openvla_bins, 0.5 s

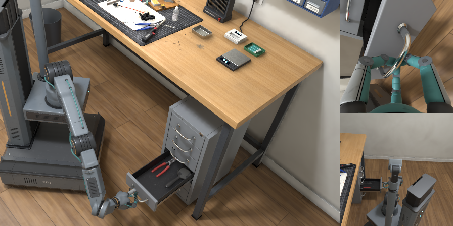R -179 434 1905, 58 -6 81, -44 82 37, 0, tips 0 -7 134, 6 2 133, -5 3 133. Camera 1912, 13 -70 -70

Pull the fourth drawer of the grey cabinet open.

124 130 125 128 128 128 16 128 128 128 128 128 128 128 128 128
